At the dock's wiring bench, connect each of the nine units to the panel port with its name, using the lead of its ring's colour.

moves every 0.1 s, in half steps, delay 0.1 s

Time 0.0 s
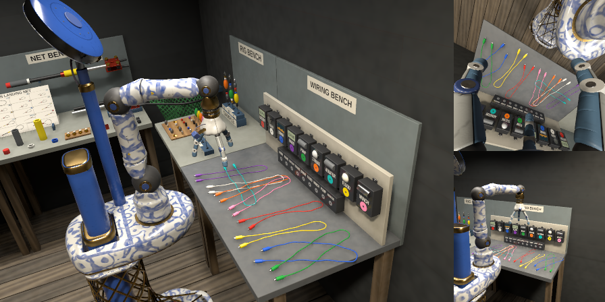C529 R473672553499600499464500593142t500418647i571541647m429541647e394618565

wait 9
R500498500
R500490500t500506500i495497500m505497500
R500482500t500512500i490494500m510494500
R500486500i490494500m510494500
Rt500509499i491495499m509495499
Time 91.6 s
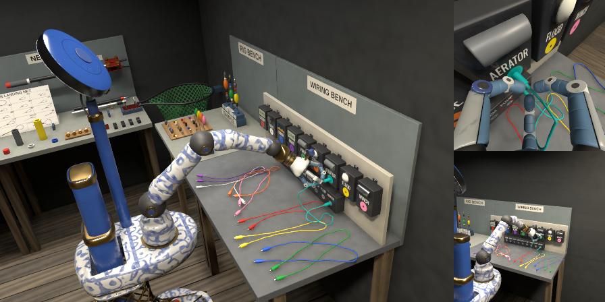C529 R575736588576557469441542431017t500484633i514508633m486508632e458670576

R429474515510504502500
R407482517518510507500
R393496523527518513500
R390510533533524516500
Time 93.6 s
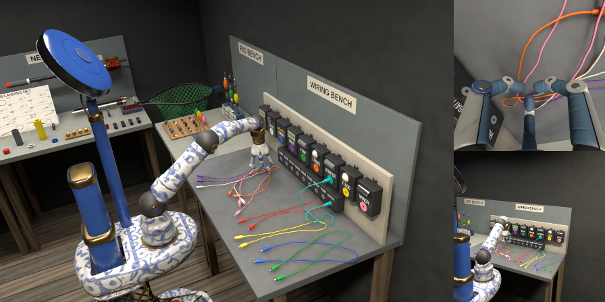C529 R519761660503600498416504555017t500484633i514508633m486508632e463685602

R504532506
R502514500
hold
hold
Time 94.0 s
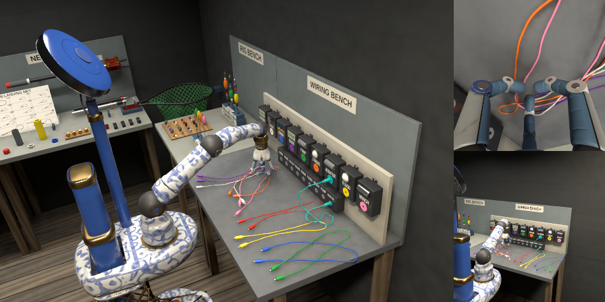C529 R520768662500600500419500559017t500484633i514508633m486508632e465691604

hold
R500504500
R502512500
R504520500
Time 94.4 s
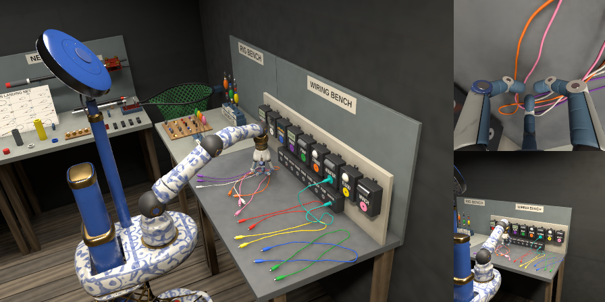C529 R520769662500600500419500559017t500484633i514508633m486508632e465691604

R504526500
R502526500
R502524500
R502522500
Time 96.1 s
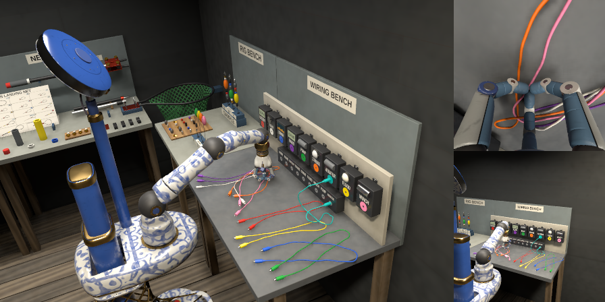C529 R521778662500600500419500559003t500491634i508504635m491505634e467694605

Ri498499498m506497499
Rt500505497i494497496m505497496
Rt500509495i490494493m508495493
Rt500513493i486492489m512493489
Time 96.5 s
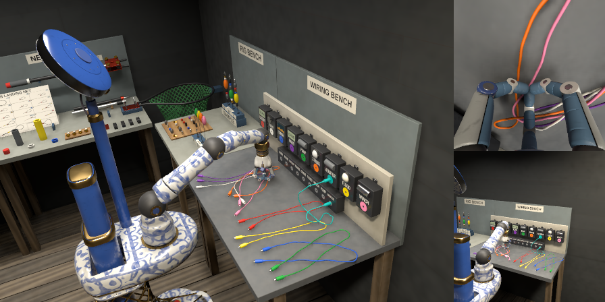C529 R521778663500600500419500559002t500490634i507504634m493504634e467694605

Rt500512492i485491488m513492488
hold
hold
Rt500511492
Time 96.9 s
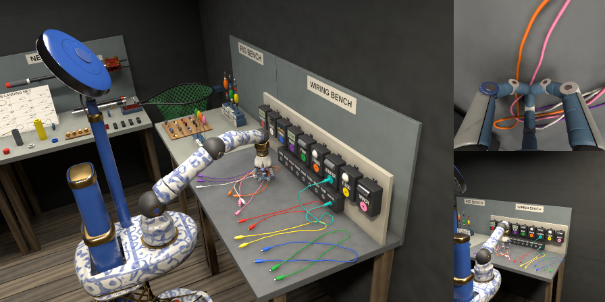C529 R521778662500600500419500559001t500492634i507505634m493505634e467694605

R500498500
R500490500
R498476498
R494460498
R490444496
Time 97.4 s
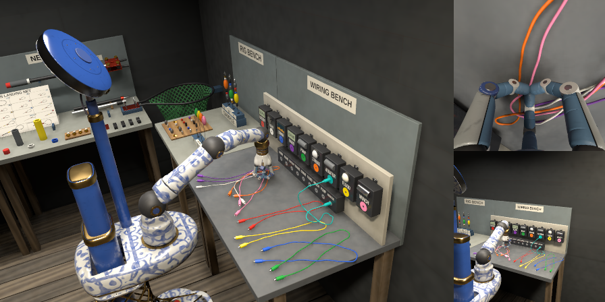C529 R520773662500600500419500559000t500492634i507505634m493505634e466692604

R488430495500502500500
R482416491504510498500
R478406491508520494500e468436464
R477400489512530491500e458428458
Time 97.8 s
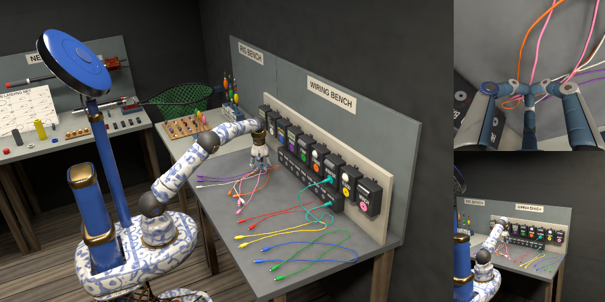C529 R517756661503600503424500565000t500492634i507505634m493505634e461681599

R477400489515534489500e450430460
R475400489516536491500e444434461
R475402489518538491500
R477402487520540491500
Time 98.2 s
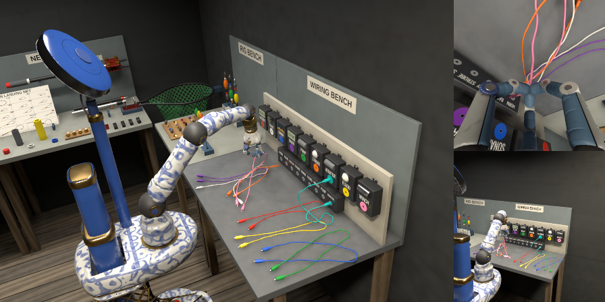C529 R512735659514598513444496583000t500492634i507505634m493505634e448666591

R477402489522542491500
R475402489524544493500
R475406489526544495500
R477406489530542495500
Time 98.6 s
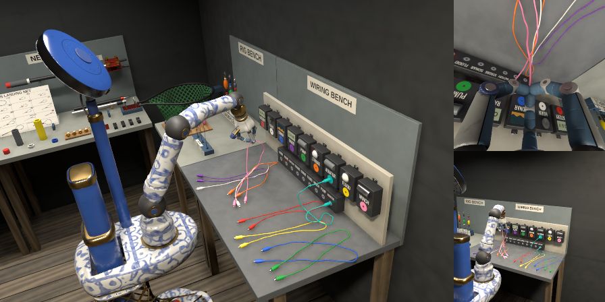C529 R507714657526593525473483595000t500492634i507505634m493505634e433656583

R477404489532544496500
R477406489532542498500
R474406491534542500500
R474406491538542500500
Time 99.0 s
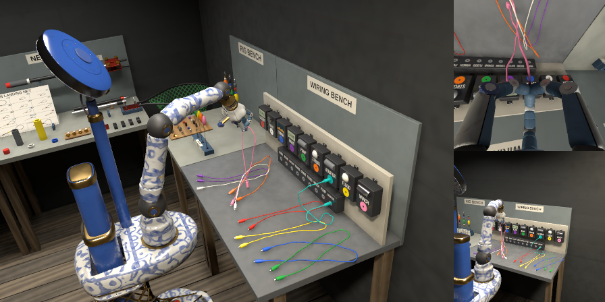C529 R503695655537586535499463593000t500492634i507505634m493505634e422652579

R477408489538540500500
R477406489538536502500
R476406491540534504500
R476406491542534504500
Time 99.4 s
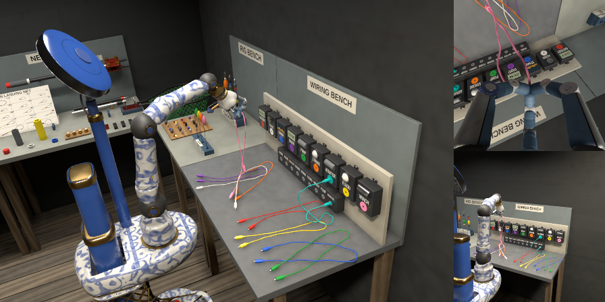C529 R498675653548575546524438575000t500492634i507505634m493505634e408649574

R476406491542532506500
R476406491540530506500
R478406491540526508500
R476404491540524508500
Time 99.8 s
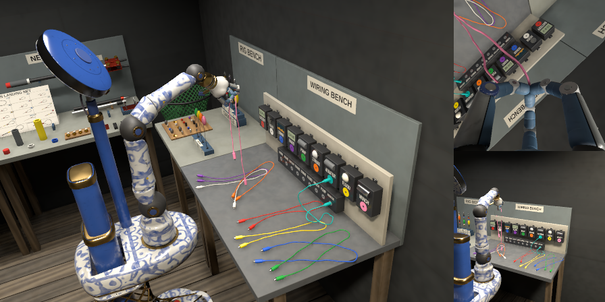C529 R492652652558560555544420541000t500492634i507505634m493505634e397648572

R476404491538522506500
R478408493534518506500
R480414493532514506500
R484426493526512505500
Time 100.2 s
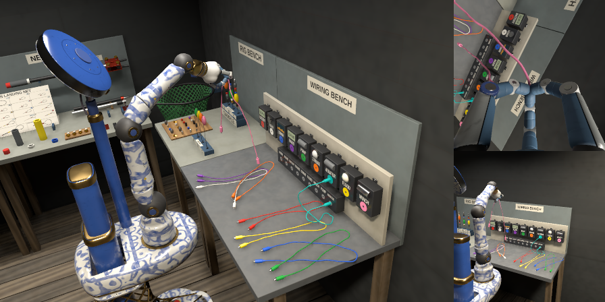C529 R488634650563549560551415515000t500492634i507505634m493505634e395648571

R486440493520508505500
R490458496514506503500
R494474498508504500500
R496484500
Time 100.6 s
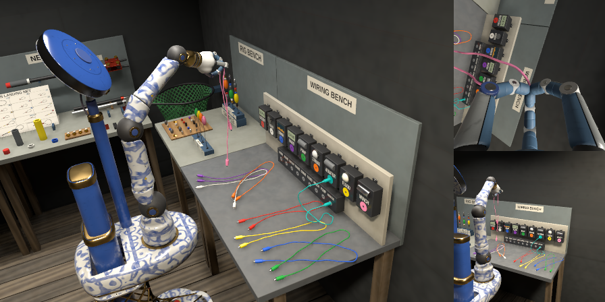C529 R485621649566543562554416500000t500492633i507505634m493505634e396648572

R500494500502500500500
hold
R500500500
hold
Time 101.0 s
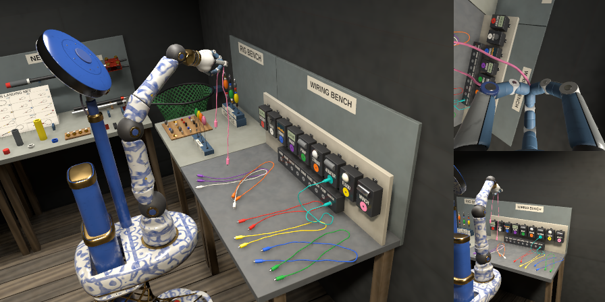C529 R485621649566542563554416500000t500492633i507505634m493505634e396648572

hold
hold
hold
hold
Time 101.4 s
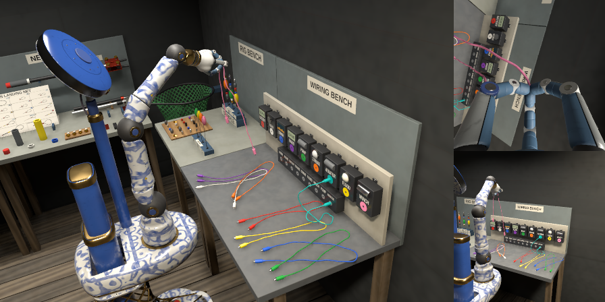C529 R485621649566542563554416500000t500492633i507505634m493505634e396648572

hold
hold
hold
hold
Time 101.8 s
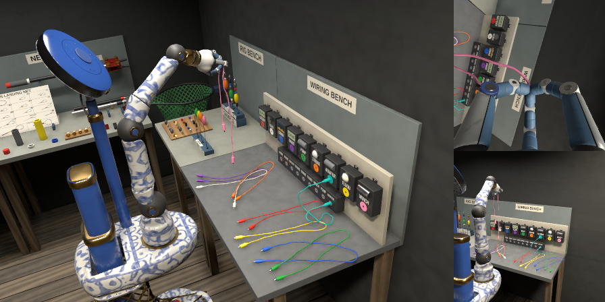C529 R485621649566542563554416500000t500492633i507505634m493505634e396648572

hold
hold
hold
hold
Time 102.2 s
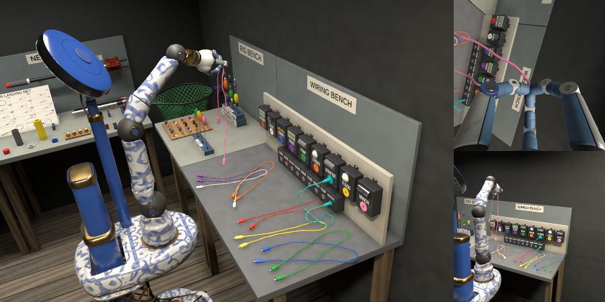C529 R485621649566542563554416500000t500492633i507505634m493505634e396648572

hold
hold
hold
hold
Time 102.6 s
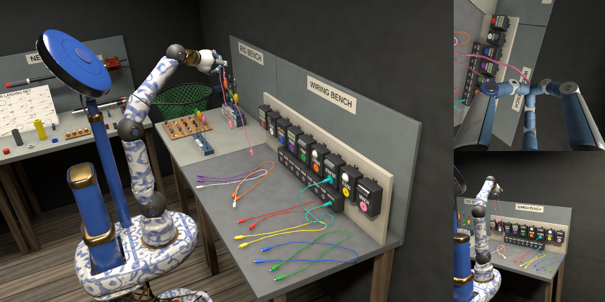C529 R485621649566542563554416500000t500492633i507505634m493505634e396648572

hold
hold
hold
hold
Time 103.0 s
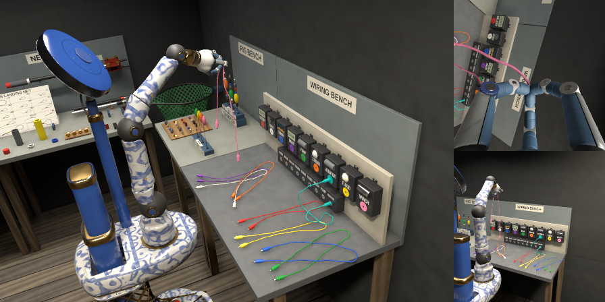C529 R485621649566542563554416500000t500492633i507505634m493505634e396648572

hold
hold
hold
hold
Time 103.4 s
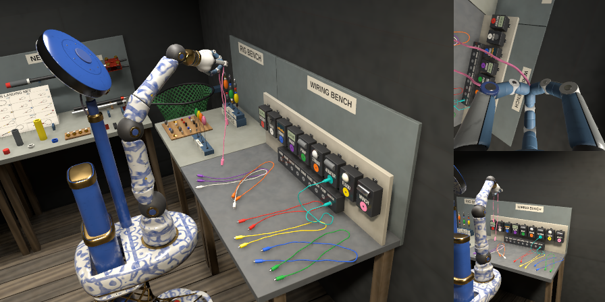C529 R485621649566542563554416500000t500492633i507505634m493505634e396648572

hold
hold
hold
hold
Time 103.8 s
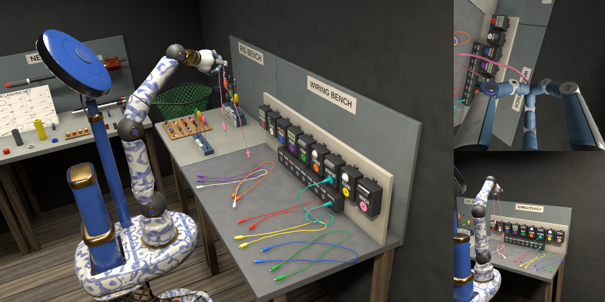C529 R485621649566542563554416500000t500492633i507505634m493505634e396648572

hold
hold
hold
hold
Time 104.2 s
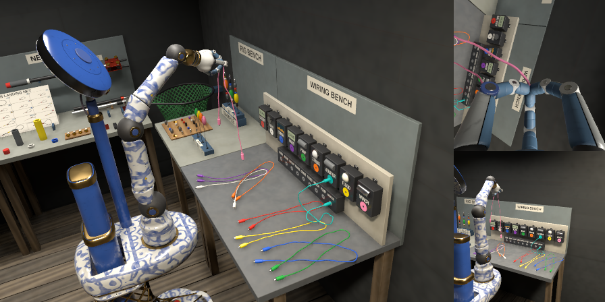C529 R485621649566542563554416500000t500492633i507505634m493505634e396648572

hold
hold
hold
hold
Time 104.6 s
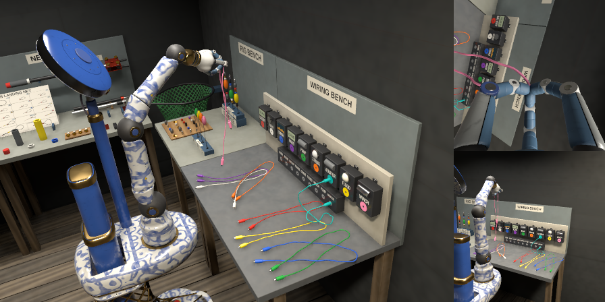C529 R485621649566542563554416500000t500492633i507505634m493505634e396648572

hold
hold
hold
hold
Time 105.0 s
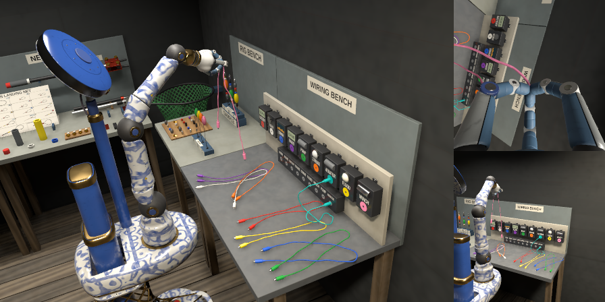C529 R485621649566542563554416500000t500492633i507505634m493505634e396648572

hold
hold
hold
hold
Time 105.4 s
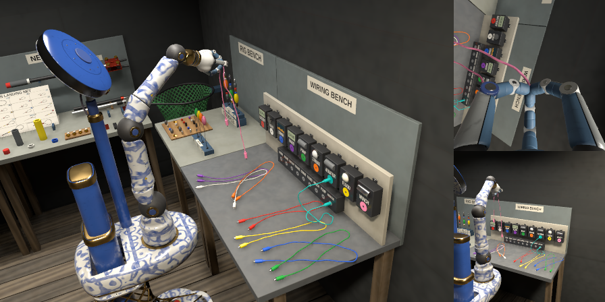C529 R485621649566542563554416500000t500492633i507505634m493505634e396648572

hold
hold
hold
hold
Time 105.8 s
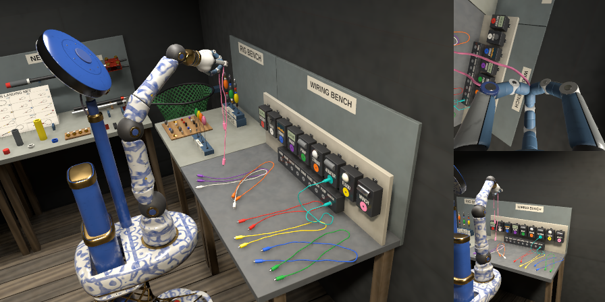C529 R485621649566542563554416500000t500492633i507505634m493505634e396648572

hold
hold
hold
hold
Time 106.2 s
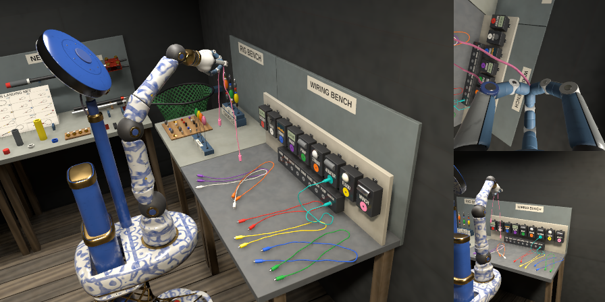C529 R485621649566542563554416500000t500492633i507505634m493505634e396648572

hold
hold
hold
hold
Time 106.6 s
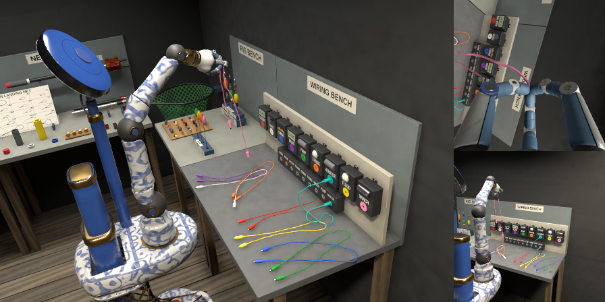C529 R485621649566542563554416500000t500492633i507505634m493505634e396648572

hold
hold
hold
hold
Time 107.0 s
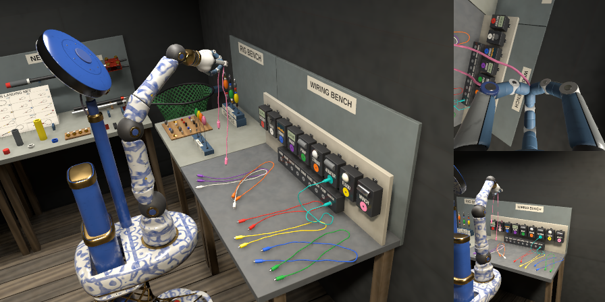C529 R485621649566542563554416500000t500492633i507505634m493505634e396648572

hold
hold
hold
hold
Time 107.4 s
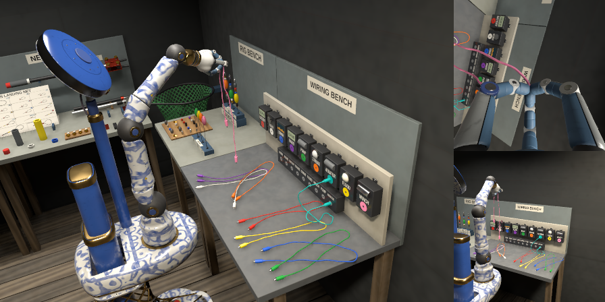C529 R485621649566542563554416500000t500492633i507505634m493505634e396648572

hold
hold
hold
hold
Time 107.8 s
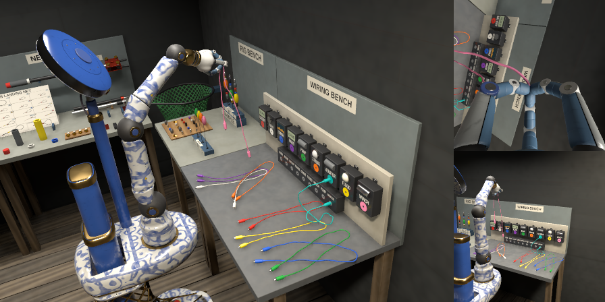C529 R485621649566542563554416500000t500492633i507505634m493505634e396648572

hold
hold
hold
hold
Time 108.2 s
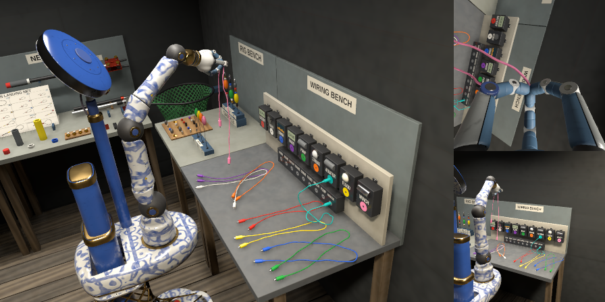C529 R485621649566542563554416500000t500492633i507505634m493505634e396648572

hold
hold
hold
hold
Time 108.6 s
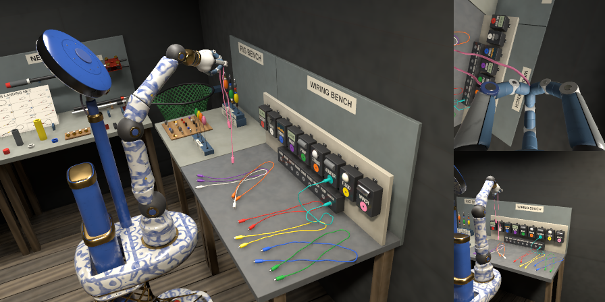C529 R485621649566542563554416500000t500492633i507505634m493505634e396648572

hold
hold
hold
hold
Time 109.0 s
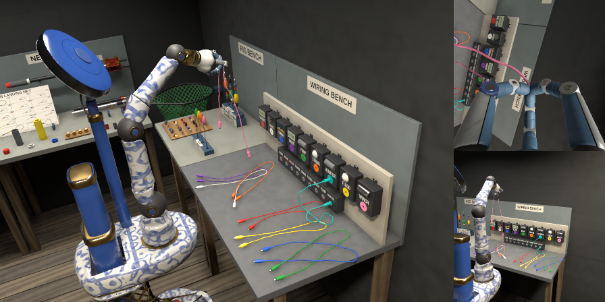C529 R485621649566542563554416500000t500492633i507505634m493505634e396648572

hold
hold
hold
hold
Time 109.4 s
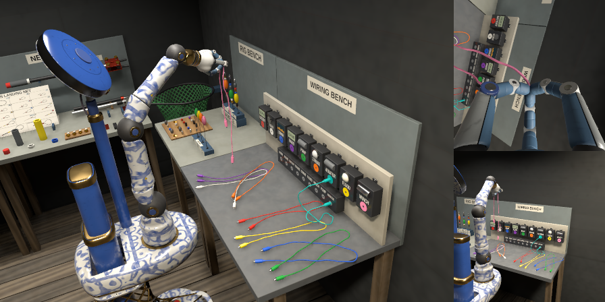C529 R485621649566542563554416500000t500492633i507505634m493505634e396648572

hold
hold
hold
hold
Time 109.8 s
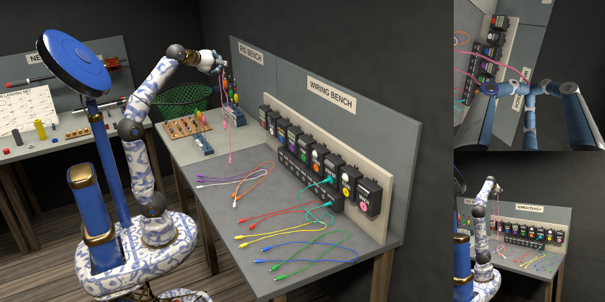C529 R485621649566542563554416500000t500492633i507505634m493505634e396648572

hold
hold
hold
hold
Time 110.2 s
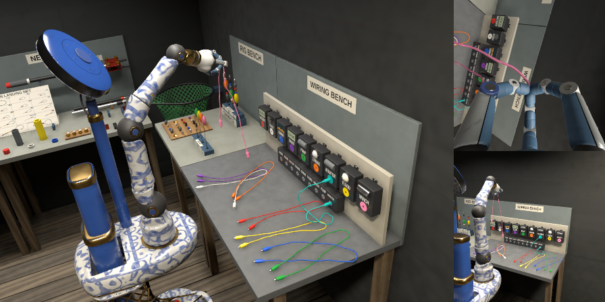C529 R485621649566542563554416500000t500492633i507505634m493505634e396648572

hold
hold
hold
hold
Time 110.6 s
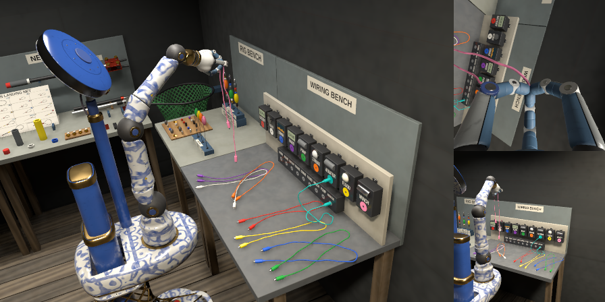C529 R485621649566542563554416500000t500492633i507505634m493505634e396648572

hold
hold
hold
hold
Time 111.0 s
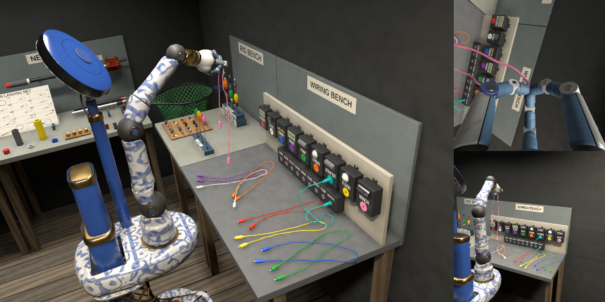C529 R485621649566542563554416500000t500492633i507505634m493505634e396648572

hold
hold
hold
hold
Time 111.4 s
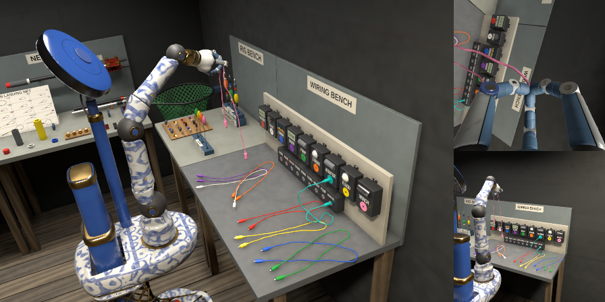C529 R485621649566542563554416500000t500492633i507505634m493505634e396648572

hold
hold
hold
hold
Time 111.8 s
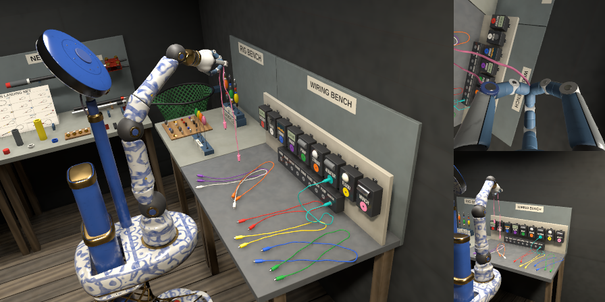C529 R485621649566542563554416500000t500492633i507505634m493505634e396648572

hold
hold
hold
hold
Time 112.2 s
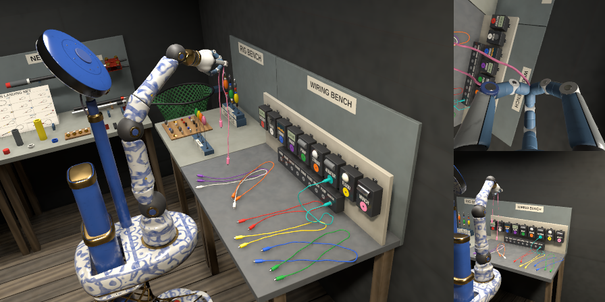C529 R485621649566542563554416500000t500492633i507505634m493505634e396648572

hold
hold
hold
hold
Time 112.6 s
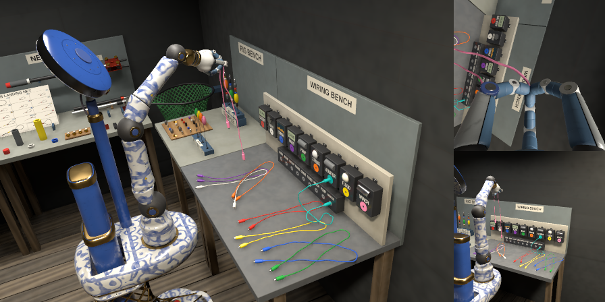C529 R485621649566542563554416500000t500492633i507505634m493505634e396648572

hold
hold
hold
hold
